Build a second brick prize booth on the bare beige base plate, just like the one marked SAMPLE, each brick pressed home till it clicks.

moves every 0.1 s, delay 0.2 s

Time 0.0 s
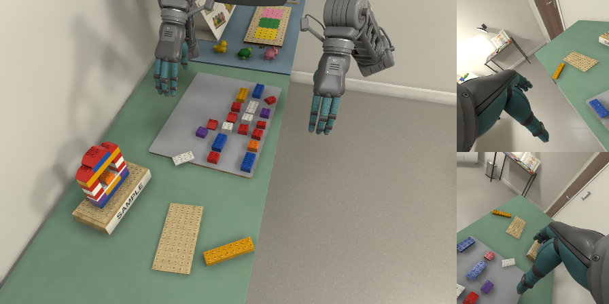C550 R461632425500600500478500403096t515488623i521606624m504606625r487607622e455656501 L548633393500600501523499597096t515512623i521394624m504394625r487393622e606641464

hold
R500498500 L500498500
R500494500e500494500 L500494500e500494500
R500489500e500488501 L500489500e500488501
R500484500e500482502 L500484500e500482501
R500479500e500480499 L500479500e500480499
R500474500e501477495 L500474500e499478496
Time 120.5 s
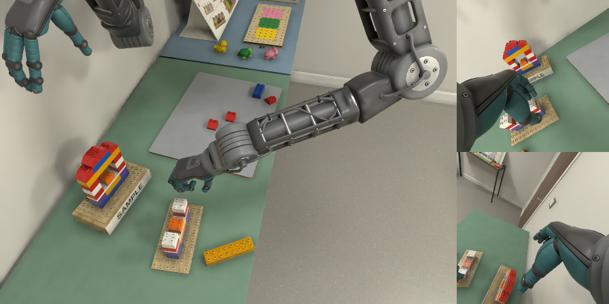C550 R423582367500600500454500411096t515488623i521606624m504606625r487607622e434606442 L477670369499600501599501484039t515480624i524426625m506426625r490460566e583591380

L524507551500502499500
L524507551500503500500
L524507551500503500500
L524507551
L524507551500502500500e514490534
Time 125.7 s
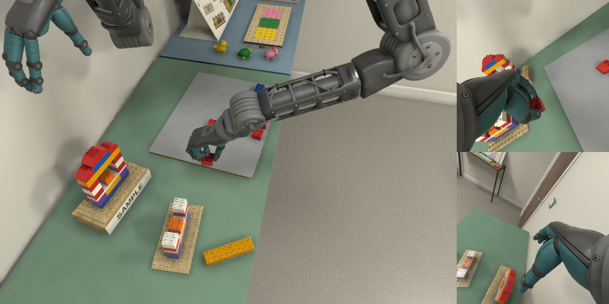C550 R423582367500600500454500411096t515488623i521606624m504606625r487607622e434606442 L479670385500600500599500483025t515473624i524433625m506433625r490458556e586591390

L475490454500498501500
L475491456499498501500
L479496462499498500500
L483504470
L490510481
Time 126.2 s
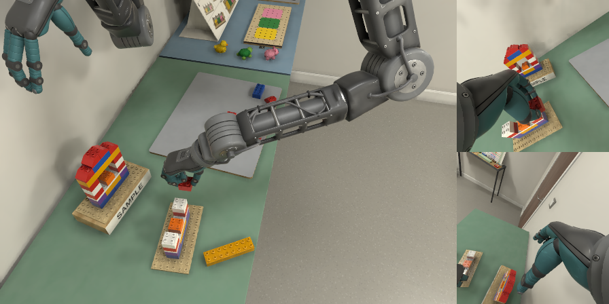C550 R424582367500600500454500411096t515488623i521606624m504606625r487607622e434606442 L468666364500600500599500487025t515473624i524433625m506433625r490458556e577595381

L495510492
L499508498
hold
hold
hold
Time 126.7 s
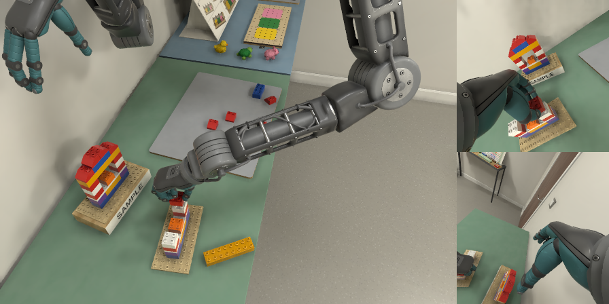C550 R423582367500600500454500411096t515488623i521606624m504606625r487607622e434606442 L464670357500600500599500487025t515473624i524433625m506433625r490458556e570596376

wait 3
L501503501
L501506501501500501500
L501507501
L501505500
L500504500500499500500
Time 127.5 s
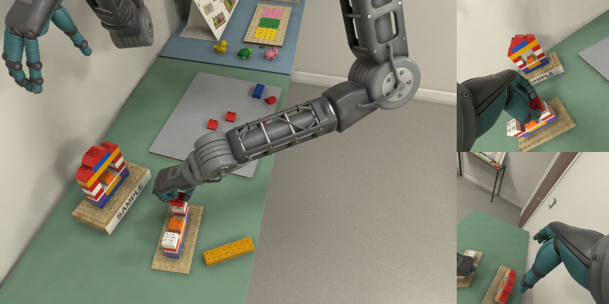C550 R423582367500600500454500411096t515488623i521606624m504606625r487607622e434606442 L465672357499600500599501487025t515473624i524433625m506433625r490458556e570597377

L500504500
L501506501
L502508501
L503509502
L503509502
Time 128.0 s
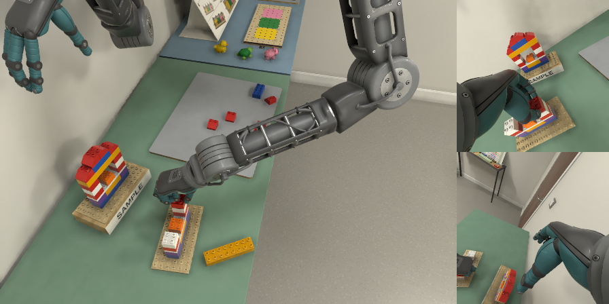C550 R424582367500600500454500411096t515488623i521606624m504606625r487607622e434606442 L465674357499600500599501488025t515473624i524433625m506433625r490458556e570597377

hold
hold
L502504501t503469488i498515495m499515494r500499500
L500501500t501489498i499505499m500505499
L500501500t500501500i500499500m500499500r500501500
L500500500t500503500i500497500m500497500r500501500
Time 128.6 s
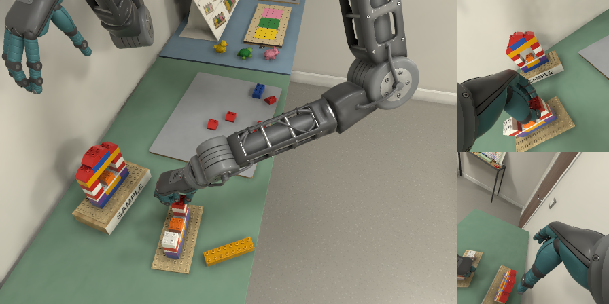C550 R423582367500600500454500411096t515488623i521606624m504606625r487607622e434606442 L465674357499600500599501488025t515473624i524433625m506433625r490457556e570597377

L500495500t500504500i500495500m500495500
L501488502t500507500i500492500m500493500r500501504
L507480510500501500500t500505500i500495500m500496500r500501506
L516478520t500502500i500499500r500500507
L526485533500502500500r500501506
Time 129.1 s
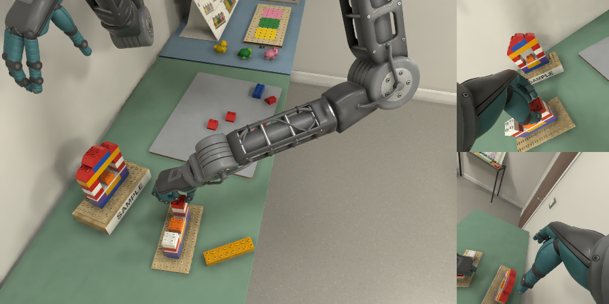C550 R423582367500600500454500411096t515488623i521606624m504606625r487607622e434606442 L465671358499600500599501488039t515480624i524426625m506426625r490459558e572596377

L531494542500504500500r500501504e532487518
L534502546500505500500r500501503
L534507546500505500500
L534510546500505500500
L534511546500505499500
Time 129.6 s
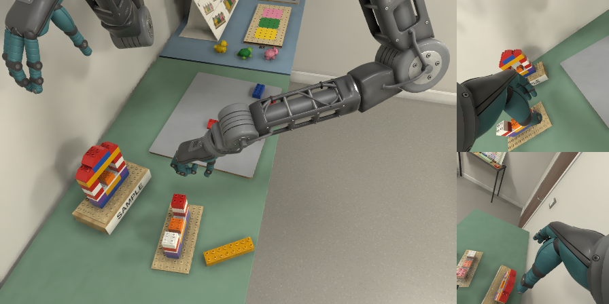C550 R423582367500600500454500411096t515488623i521606624m504606625r487607622e434606441 L479666378499600500598501482040t515481624i524427625m506426625r490460566e588588386

L534511546500505499500
L534512546500506500500
L534512546500506500500
L534512546500505499500
L534511546501505499500
